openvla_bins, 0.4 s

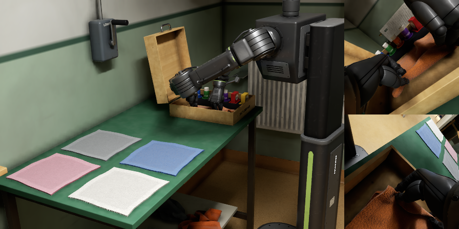R 225 -13 2054, 16 83 53, -46 54 -70, 2, tips 12 28 105, 21 42 105, 7 43 106, -9 36 47, -18 35 43. L 106 -32 2122, 11 89 45, -48 44 -76, 2, tips 14 -28 106, 21 -42 106, 6 -44 106, -8 -36 47, -18 -35 43. Base. Camera 1532, -4 -94 -33

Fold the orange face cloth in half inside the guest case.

127 102 120 117 126 134 0 128 128 128 128 128 128 128 128 128 128 128 128 128 128 128 128 102 119 121 127 131 0 128 128 128 128 128 128 128 128 128 128 128 128 128 128 128 128 128 128
